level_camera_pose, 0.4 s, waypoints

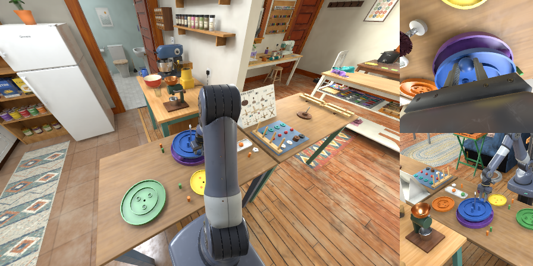R -9 655 552, -12 97 22, -88 -1 -47, 34. Base. Head -30 42. Camera 749, 0 67 74, 100 0 0
R498664388488597522412499453034 B500500500 E500500

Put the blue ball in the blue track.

R498665388488597522412499453030 B500500501 E503501
